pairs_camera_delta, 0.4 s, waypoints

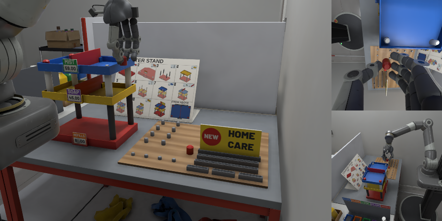R -142 -184 968, 4 92 40, 33 -39 86, 22, tips 0 -24 176, 30 18 178, 0 21 179, -30 17 178. Base. Camera 491, -1 -94 -33

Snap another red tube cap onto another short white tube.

position x=-59 y=-20 z=+16 rotation rx=-0.1 ry=-0.1 rz=+0.2 grip=-15 thumb thumb_x=+0 thumb_y=+2 thumb_z=+0 index index_x=+0 index_y=+1 index_z=+0 middle middle_x=+0 middle_y=-3 middle_z=-1 ring ring_x=+0 ring_y=+1 ring_z=+0 | base forward=+0 left=+0 turn_left=+0.0
